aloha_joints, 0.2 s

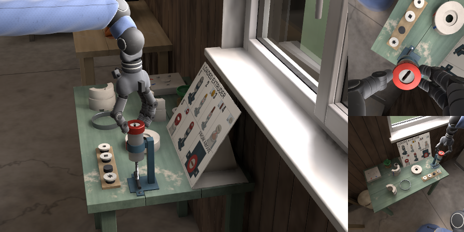R joints 26 141 -36 107 -76 42 95, 310 -812 232, 0 0 -100, 99 -17 0, 49, tips 0 -37 176, 15 35 178, -15 35 178. Torso joints 406. Base. Camera -725 -1751 990, 70 53 -47, 60 -80 0
[0.453, 2.454, -0.628, 1.860, -1.319, 0.733, 1.651, 0.32, 0.000, -0.037, 0.176, 0.015, 0.035, 0.178, -0.015, 0.035, 0.178, 0.406, 0.000, 0.000, 0.000]

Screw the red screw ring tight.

[0.459, 2.445, -0.621, 1.856, -1.335, 0.728, 1.833, 0.22, 0.000, -0.013, 0.169, 0.015, 0.017, 0.174, -0.015, 0.016, 0.173, 0.406, 0.000, 0.000, 0.000]
